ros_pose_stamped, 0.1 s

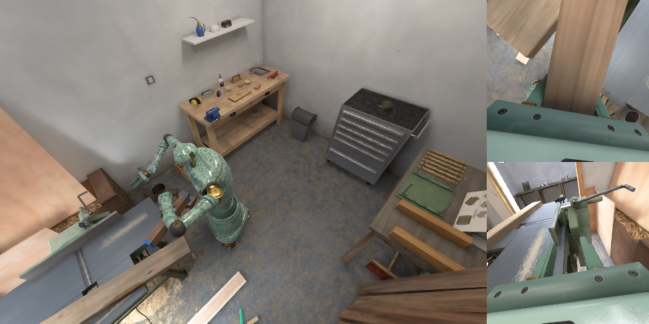R 569 -369 957, 96 20 -18, 21 -98 -1, 42. L 423 107 953, 27 15 -95, 47 -88 0, 55. Base. Camera 248 961 2236, -32 -57 -75, -82 56 -8
right_pose: {position: {x: 0.5686, y: -0.3690, z: 0.9569}, orientation: {x: -0.763, y: -0.077, z: -0.638, w: 0.069}}
right_gripper: {position: 0.0423}
left_pose: {position: {x: 0.4235, y: 0.1073, z: 0.9529}, orientation: {x: -0.959, y: -0.239, z: -0.149, w: 0.039}}
left_gripper: {position: 0.0549}
base: {forward: 0.0000, left: 0.0000, turn_left: 0.000}

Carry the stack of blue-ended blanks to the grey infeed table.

right_pose: {position: {x: 0.5680, y: -0.3690, z: 0.9573}, orientation: {x: -0.763, y: -0.077, z: -0.638, w: 0.069}}
left_pose: {position: {x: 0.4226, y: 0.1071, z: 0.9566}, orientation: {x: -0.958, y: -0.239, z: -0.151, w: 0.039}}
left_gripper: {position: 0.0448}
base: {forward: 0.0034, left: 0.0020, turn_left: -0.009}
